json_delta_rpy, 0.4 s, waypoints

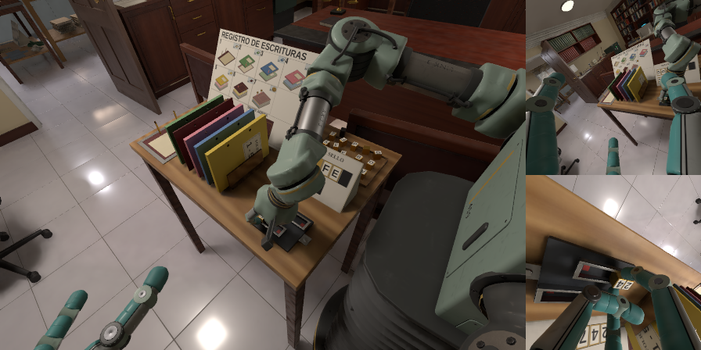R 446 89 881, 37 -5 -93, 92 -12 38, 32, tips 0 29 102, 19 10 148, -18 10 147. L 433 390 1175, 54 -84 -7, -84 -54 -3, 142, tips 0 82 147, 71 -41 147, -71 -41 147. Camera 211 345 1411, 46 -51 -73, -80 -60 -8

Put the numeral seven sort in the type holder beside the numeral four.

{"right": {"position": {"x": -0.2, "y": -0.6, "z": 0.4}, "rotation": {"roll": 0.5, "pitch": 0.0, "yaw": 0.0}, "grip": 0.25, "thumb": {"thumb_x": 0.0, "thumb_y": -0.2, "thumb_z": 0.3}, "index": {"index_x": 2.2, "index_y": 1.7, "index_z": -1.0}, "middle": {"middle_x": -3.2, "middle_y": 2.4, "middle_z": -1.0}}, "left": {"position": {"x": -0.1, "y": 0.1, "z": -0.1}}}
